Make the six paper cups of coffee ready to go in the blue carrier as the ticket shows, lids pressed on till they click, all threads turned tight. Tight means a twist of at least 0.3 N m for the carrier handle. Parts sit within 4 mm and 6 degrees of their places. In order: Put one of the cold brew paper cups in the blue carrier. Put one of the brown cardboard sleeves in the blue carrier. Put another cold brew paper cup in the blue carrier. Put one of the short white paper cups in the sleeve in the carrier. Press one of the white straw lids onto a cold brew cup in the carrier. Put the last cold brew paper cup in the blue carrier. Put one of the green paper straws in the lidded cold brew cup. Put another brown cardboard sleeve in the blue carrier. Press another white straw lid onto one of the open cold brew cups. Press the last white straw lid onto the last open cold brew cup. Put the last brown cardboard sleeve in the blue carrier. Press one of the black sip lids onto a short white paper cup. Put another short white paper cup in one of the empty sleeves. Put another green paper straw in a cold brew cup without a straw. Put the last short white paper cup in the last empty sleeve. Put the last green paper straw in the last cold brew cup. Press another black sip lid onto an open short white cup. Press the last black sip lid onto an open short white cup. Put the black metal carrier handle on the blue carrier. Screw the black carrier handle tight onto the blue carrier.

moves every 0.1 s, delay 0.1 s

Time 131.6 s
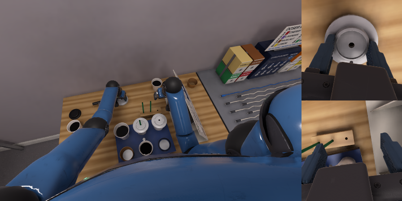C560 R520666358493594535598500518094e546652272 L446717380502598520599500486057e445631293 E486560

R494475542500502500500 L499474474
R502474542 L499471465
R510474543 L499470461
R518477544500501500500 L499470459
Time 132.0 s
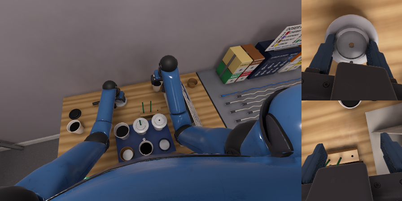C560 R517655378494594535599500515094e540645294 L445705370502598520599500486057e445641278 E486560

R524483544499501500500 L498469459
R528494542498501499500 L496470459
R532508538496502499500 L494472458
R535519533496503499500 L493474456
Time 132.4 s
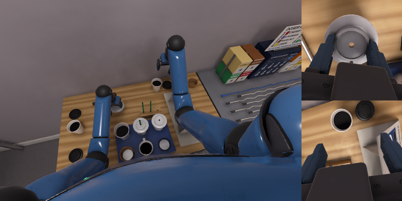C560 R527648397495594532599500514094e541636312 L444692352502598520599500486057e445648261 E486560

R537526528497503499500 L493477454500500499500
R537530524498503500500 L498481453
R538531521498503500500 L505485452
R539533518 L515490454
